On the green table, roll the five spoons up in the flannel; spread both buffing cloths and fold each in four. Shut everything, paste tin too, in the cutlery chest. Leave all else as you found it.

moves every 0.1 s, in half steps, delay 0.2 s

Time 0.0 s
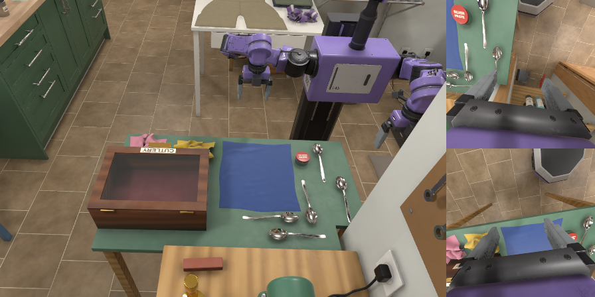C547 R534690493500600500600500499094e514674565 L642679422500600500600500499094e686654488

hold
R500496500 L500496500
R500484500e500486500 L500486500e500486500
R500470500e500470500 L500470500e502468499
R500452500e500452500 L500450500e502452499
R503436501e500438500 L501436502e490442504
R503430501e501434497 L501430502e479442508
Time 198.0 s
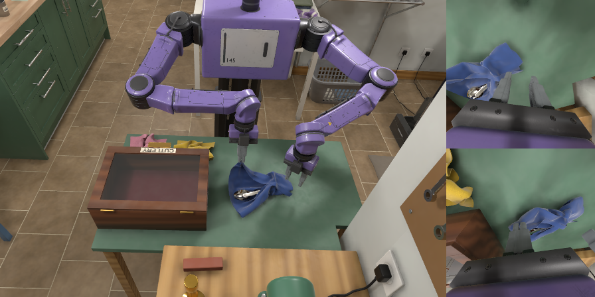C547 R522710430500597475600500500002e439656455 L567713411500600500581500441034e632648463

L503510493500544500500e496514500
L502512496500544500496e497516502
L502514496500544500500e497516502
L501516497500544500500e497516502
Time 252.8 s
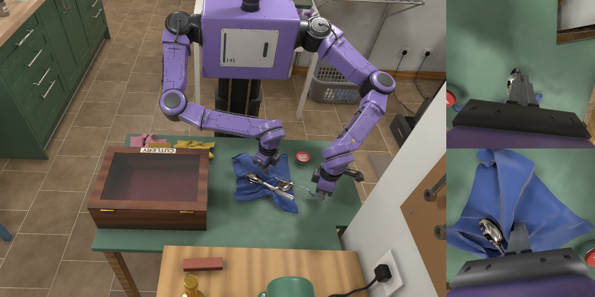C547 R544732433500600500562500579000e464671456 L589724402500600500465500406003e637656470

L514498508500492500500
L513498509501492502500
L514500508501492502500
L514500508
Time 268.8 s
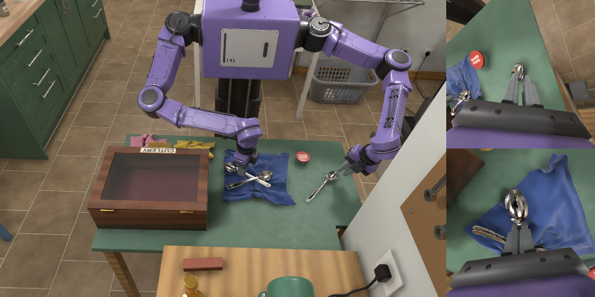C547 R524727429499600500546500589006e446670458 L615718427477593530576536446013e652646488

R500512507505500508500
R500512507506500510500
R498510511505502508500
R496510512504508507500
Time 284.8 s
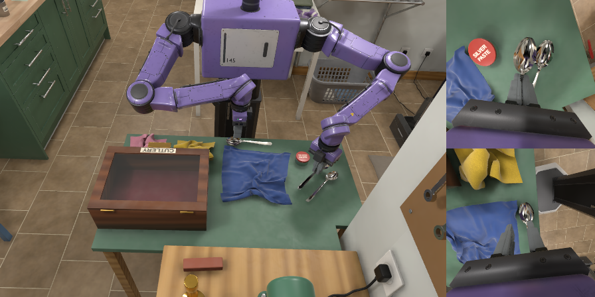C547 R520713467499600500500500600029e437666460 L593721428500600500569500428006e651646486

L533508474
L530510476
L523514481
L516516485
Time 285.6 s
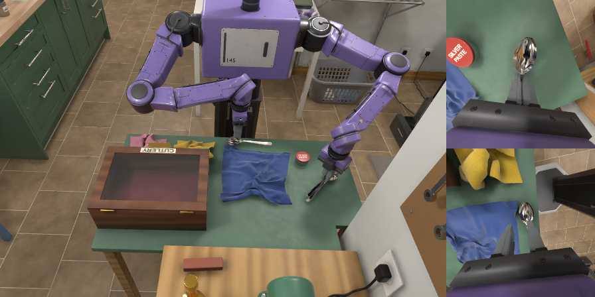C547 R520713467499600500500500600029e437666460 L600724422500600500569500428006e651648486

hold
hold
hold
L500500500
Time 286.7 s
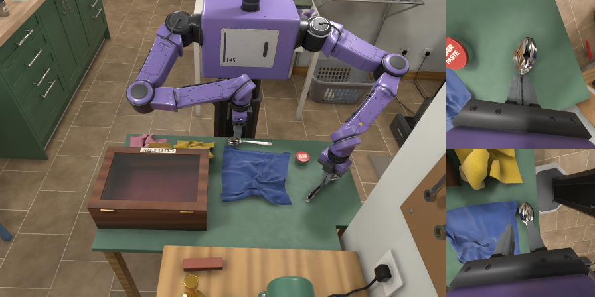C547 R520713467499600500500500600029e437666460 L601727422500600500569500428006e650649486

L500508500
hold
L500500500
hold
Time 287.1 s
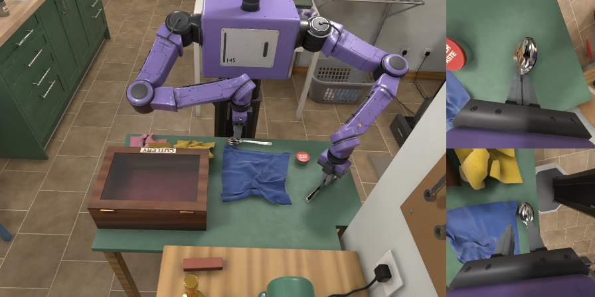C547 R520713468499600500500500600029e437666460 L601728422500600500569500428006e650649485

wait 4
L500500500500500500514
hold
hold
hold
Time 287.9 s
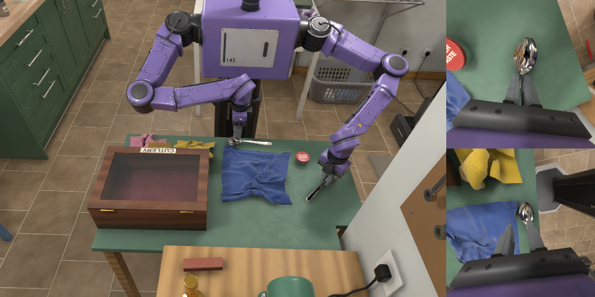C547 R520713467499600500500500600029e437666460 L601728422500600500569500428020e650649485

hold
hold
R498500497 L498484501
R494502494 L498470501498500501503
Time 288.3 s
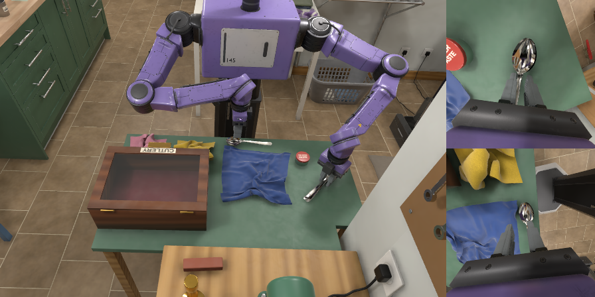C547 R520713467499600500500500600029e437666460 L601728422500600500569500428020e650649485

R492504491 L498454501498502501500
R489504490 L498450504500506500500
R490504488 L489454509500514500500
R490504488500500500503 L479462518500524500503
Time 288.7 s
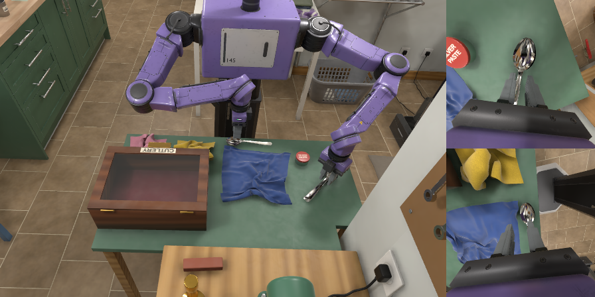C547 R519714467499600500500500600029e436666460 L601723422500600500569500428023e651647486

R490506488 L462470534500530500500
R491506489 L447476548500534500500
R490506492 L434482561500536500500
R490504492 L427486568500536500504e498504497
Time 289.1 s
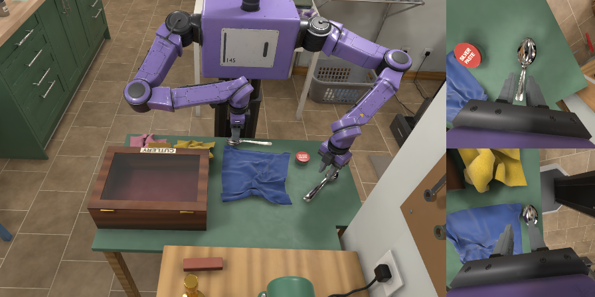C547 R517714465499600500500500600032e434666461 L597717425500600499560500420026e652645487

R490506492 L426490571500536500500e497508495
R491506489 L430492573500536500500e493512493
R491508489 L438498570500538500500
R492510488 L443504567500538500500
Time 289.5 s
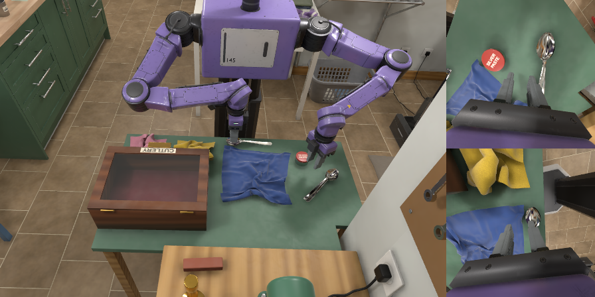C547 R516715463499600500500500600032e432666462 L586715436500600499543499410030e651646487

R490514488 L449512566502540499500
R490518488e490514514 L454518565502540499504
R490520488 L460522564502538499500
R491518489499500498500 L464524559501536502500
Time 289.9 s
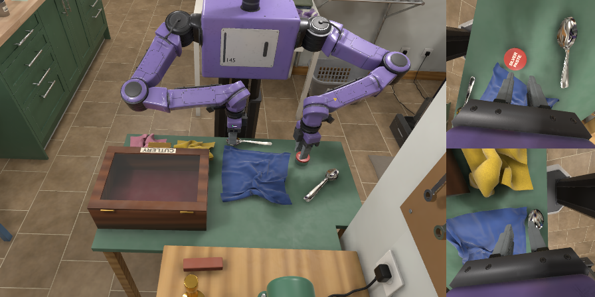C547 R514717461499600500500500600032e431667463 L577716446500600499523499403030e650647485

R494516490 L472522549500530500500
R496512493 L479520537500522500500
R497508495 L487512525500514500500
hold
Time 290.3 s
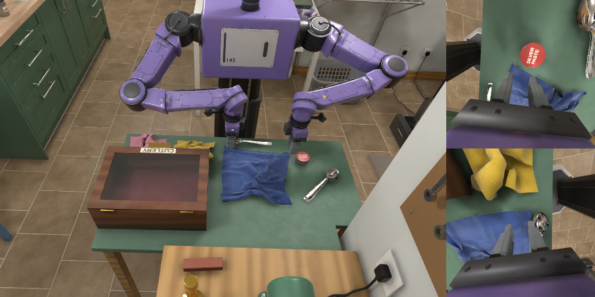C547 R513720460500600500500500600032e429669465 L571719455500600499504499400034e649650484

L498502504
hold
hold
R500504500 L500506500
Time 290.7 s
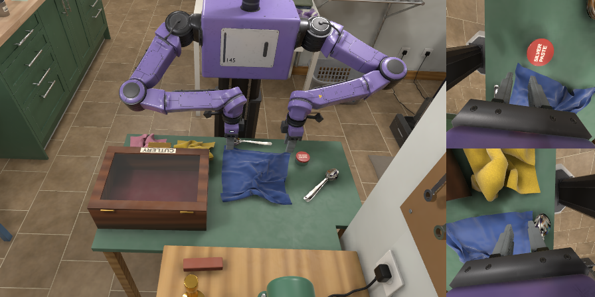C547 R513721459500600500500500600032e429669466 L570721457500600499499499400034e649650483

R498510501 L499512498
R498520501 L499520498
R498526501 L498526497
R498532501e501520513 L498530497e494518499
R499534503e500522514 L497534495e494520499
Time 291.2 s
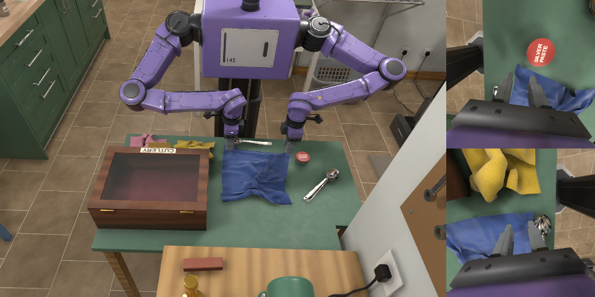C547 R513723459500600500500500600032e429670466 L570723457500600499499499400034e648651483

R498532501e500520514 L497532495e493520497
R498530501e500516512 L497530495
R498524501 L498524497
R498520501 L499520498
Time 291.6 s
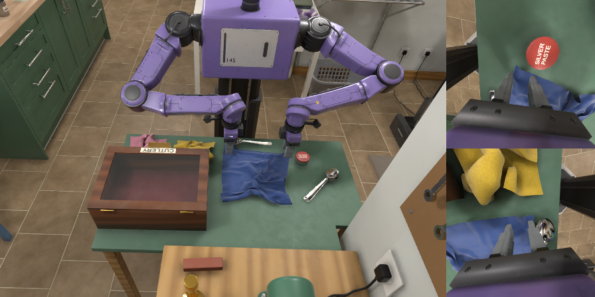C547 R512728459500600500500500600032e429673468 L570728456500600500499500400034e647654482

hold
L500506500503498501500
hold
hold
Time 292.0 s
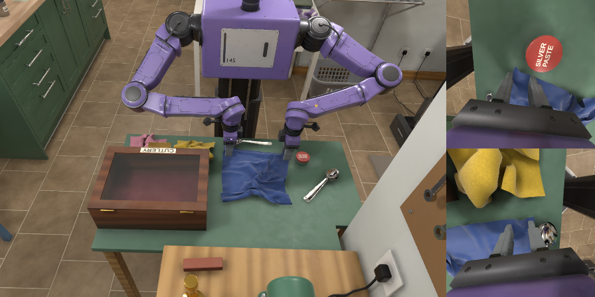C547 R512731459500600500500500600032e429674469 L569731456500600500500500400034e647655482

L500500500500500500500
hold
hold
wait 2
R500502500 L500502500
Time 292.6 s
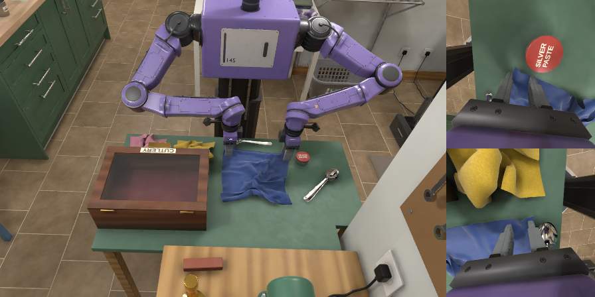C547 R512731459500600500500500600032e429674469 L570731456500600500500500400034e646655482

R500504500 L500504500
R500506500 L500506500
R500506500
R500506500 L500506500
R500506500
R500506500 L500506500
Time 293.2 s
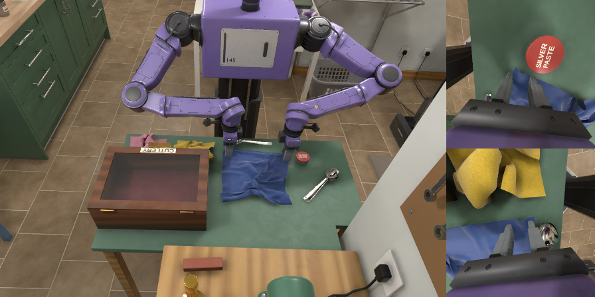C547 R512732459500600500500500600032e429674470 L569732456500600500500500400034e646655482

R500506500500500500496 L500506500500500500496
hold
hold
L500504500
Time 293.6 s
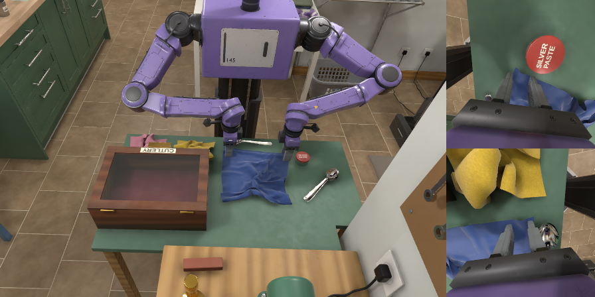C547 R512732460500600500500500600028e429674470 L569732456500600500500500400030e646656482

R500504500500500500497 L500504500500500500496
hold
hold
R499504498
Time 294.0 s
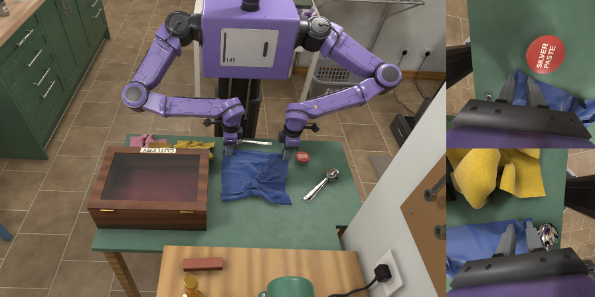C547 R512732460500600500500500600025e429674469 L569732456500600500500500400026e646656482

R499504498500500500496 L500504500500500500496
hold
hold
hold
R499504498500500500497 L501504497500500500497
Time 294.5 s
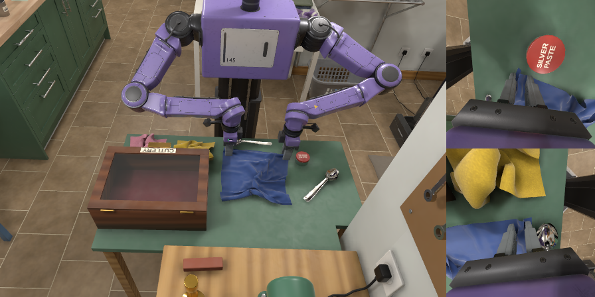C547 R512732460500600500500500600021e429674469 L569732456500600500500500400022e646656482

hold
hold
hold
R499504498501500502496 L502504499500500500496
hold
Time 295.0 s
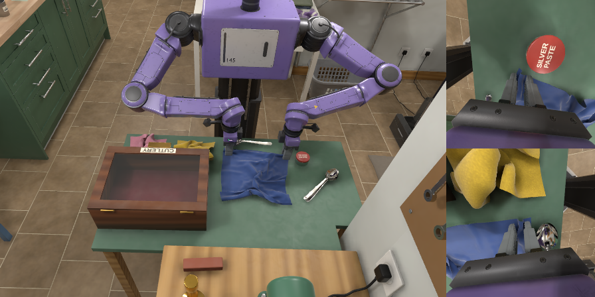C547 R512732460500600500500500600019e429674470 L569732456500600500500500400019e646656482

hold
hold
R499506498500502500497 L500504500500500500496
hold
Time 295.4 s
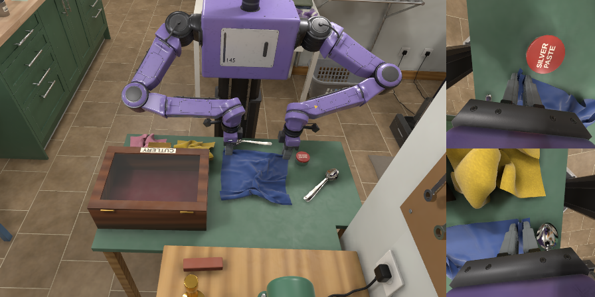C547 R512732460500600501500499600015e429674469 L569732456500600500500500400015e646656482

R499504498
hold
R499504498500500500497 L499504498502500499497
hold
hold
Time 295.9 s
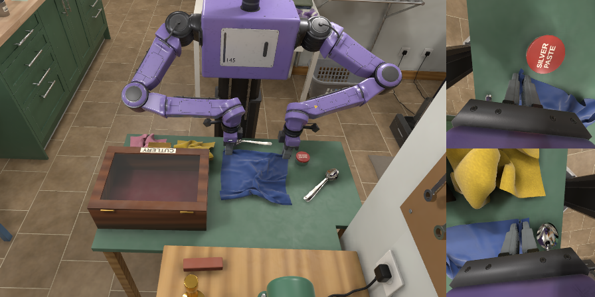C547 R512732460500600500501500600009e429674469 L569732456500600500500500400008e646656482

hold
R500504500500500500495 L502504499501500502495
hold
hold
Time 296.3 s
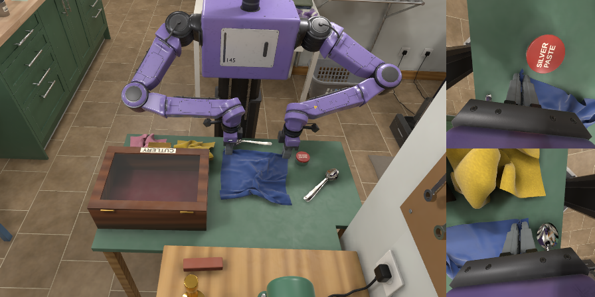C547 R512732460500600500501500600002e429674469 L569732456500600500500500400002e646656482

L502504499500500500500
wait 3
R499506498
hold
R500504500
hold
L502506499
hold
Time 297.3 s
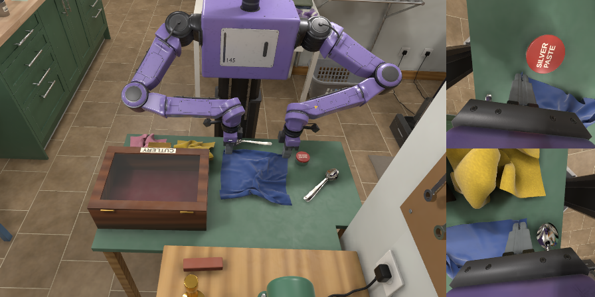C547 R512732460500600500501500600002e429674469 L569732456500600500500500400002e646655482

L502504499
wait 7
R499506498
hold
R500504500
hold
L502506499
hold
L502504499
hold
hold
hold
hold
hold
hold
R499506498
hold
R499504498
hold
L502506499
hold
L502504499
hold
R500506500
hold
R500504500
hold
hold
L502506499
hold
L502504499
hold
R499506498
hold
hold
hold
R497494495498500501500 L501492497
R495480489 L501480497497500499500
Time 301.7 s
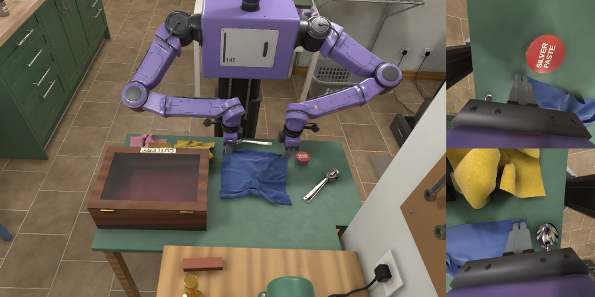C547 R512732460500600500501500600002e429674469 L569732456500600500500500400002e646655482

R494460480496500500500 L500460493
R494442473494500502500e496470483 L498442489494500499500
R496430467491498501500e497466481 L498430485493500500500
R498426463491498501500e499464477 L499424479490500499500
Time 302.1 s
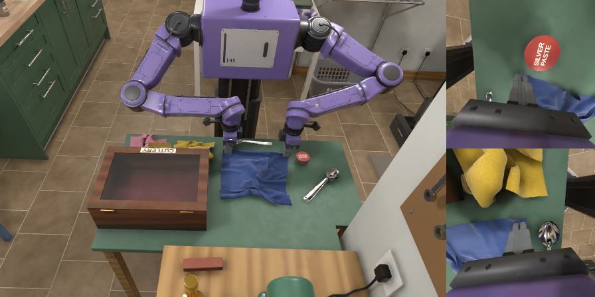C547 R512727457500600498501502600002e428671467 L569727455500600499500499400002e647653482

R499424458488500500500e499462477 L501424471488500500500
R500424455486500500500 L500424462486500500500
R500422452484500501500 L500424455486500500500
R499424451484500501500 L499424451483500499500
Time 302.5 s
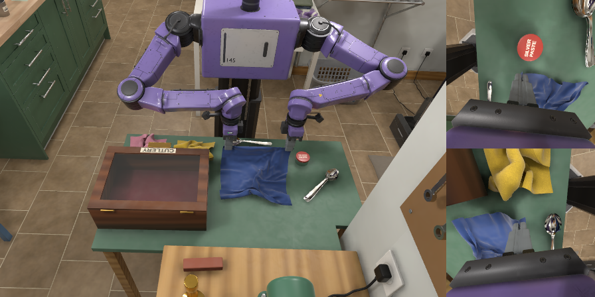C547 R511715451500600492500508600002e428665464 L569715451500600493500493400002e648648482

R498424449484500501500e503458479 L499424446483500499500e499476491
R500426448484500501500e504462481 L500426443483500499500e496480490
R500426448481500500500e504464483 L500426443481500500500
R501426445479500501500e504462483 L500426443481500500500
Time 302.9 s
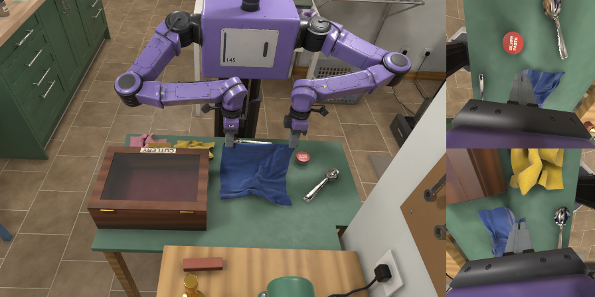C547 R511703443500599483500517599002e428658460 L569703443500599483500483401002e648644480

R501426445478500500500e503462486 L500426443478500500500
R501426445477500501500e508462486 L500426443477500501500
R500426443477500501500e504464488 L500426443477500501500
R500426443477500501500e507468488 L500426443477500501500
